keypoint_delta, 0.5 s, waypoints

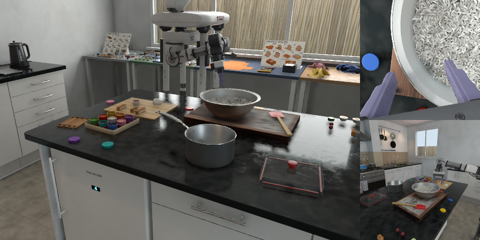R 226 384 1568, 21 98 -4, -14 -1 -99, 66. Base. Camera 557, 0 36 93, 100 0 0

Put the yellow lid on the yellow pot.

R657515531448504511496505511 B500500500
